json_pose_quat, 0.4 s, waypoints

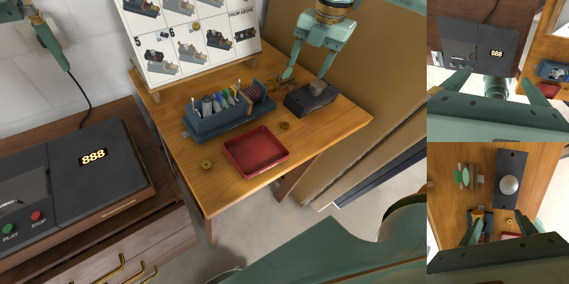R 486 -464 142, 1 0 -100, -92 -40 -1, 70. L 557 114 265, 0 0 -100, 0 -100 0, 110. Base. Camera 179 -33 453, 52 -26 -81, -45 -89 0
{"right": {"position": [0.486, -0.464, 0.142], "rotation": [0.004, -0.837, 0.547, -0.005], "gripper": 0.070}, "left": {"position": [0.557, 0.114, 0.265], "rotation": [0.001, -1.000, 0.000, 0.001], "gripper": 0.110}, "base": [0.000, 0.000, 0.000]}

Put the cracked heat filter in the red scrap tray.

{"right": {"position": [0.513, -0.365, 0.152], "rotation": [0.002, -0.955, 0.296, -0.002], "gripper": 0.030}, "left": {"rotation": [0.000, -1.000, 0.000, 0.000]}}
